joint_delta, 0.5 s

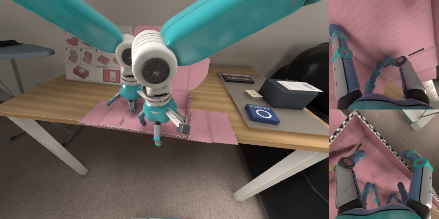R joints 86 11 -101 89 70 -68 20, 396 19 774, 22 -5 -97, 13 99 -2, 104, tips 0 -58 123, 58 0 123, 0 59 123, -57 0 123. L joints 88 26 -112 77 88 -57 75, 500 138 756, 10 14 -98, -99 -5 -11, 7, tips 0 9 122, 95 0 110, 0 -11 123, -96 0 108. Torso joints 432. Base. Head 2 40. Camera 161 3 1034, 77 3 -64, 4 -100 0

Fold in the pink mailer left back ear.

R471489496409506528424488t500505500i490500500m500490500r510500500 L493496497494497505499513t500513506i502500498m500499500r500500499 B500500500
